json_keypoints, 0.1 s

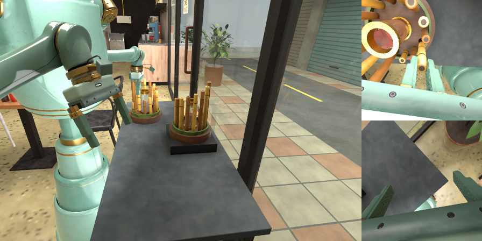R 416 -216 333, 40 0 -91, 0 -100 0, 110. L 76 406 197, 0 0 -100, 35 -94 0, 16. Base. Camera 721 -544 567, -33 84 -44, 93 38 3
{"right": {"points": [367.5, -216.5, 442.5, 416.1, -151.3, 332.9, 416.1, -281.3, 332.6]}, "left": {"points": [76.1, 405.9, 317.5, 82.5, 388.5, 197.5, 69.8, 422.6, 197.4]}, "base": [0.0, 0.0, 0.000]}

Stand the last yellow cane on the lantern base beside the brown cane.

{"right": {"points": [367.9, -216.4, 442.4, 416.5, -151.3, 332.8, 416.4, -281.3, 332.6]}, "left": {"points": [74.9, 407.2, 299.2, 78.3, 397.6, 179.2, 71.2, 416.7, 179.2]}, "base": [-0.2, -0.1, 0.000]}
